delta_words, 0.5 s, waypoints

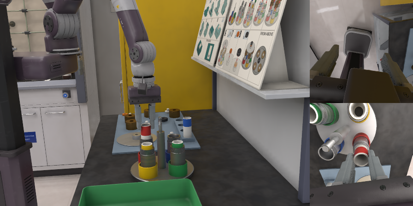R -42 299 974, -1 100 0, -98 -1 -18, 30. L -429 211 1628, 0 100 0, 96 0 -29, 94. Base. Camera 442, -1 23 97, 100 4 0

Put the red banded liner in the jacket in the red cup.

R down 31 tipaway 0 close 10 L right 0 tipaway 0 B500500500
